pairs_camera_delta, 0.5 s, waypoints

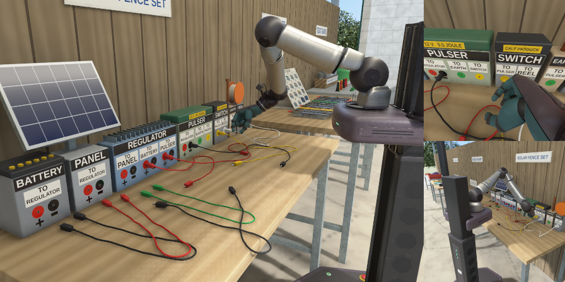R 112 -48 1416, -37 90 -21, -76 -17 63, 14, tips 15 26 124, 15 67 125, 6 44 74, -10 40 66, -21 39 60. Base. Camera 425, 0 -96 -27

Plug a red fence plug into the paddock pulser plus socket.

position x=-6 y=+12 z=-20 rotation rx=-0.6 ry=-35.8 rz=-9.9 grip=-1 thumb thumb_x=+1 thumb_y=+0 thumb_z=+0 index index_x=+0 index_y=+0 index_z=+0 middle middle_x=+0 middle_y=+0 middle_z=+0 ring ring_x=+0 ring_y=+0 ring_z=+0 little little_x=+0 little_y=+0 little_z=-1 | base forward=+0 left=+0 turn_left=+0.0
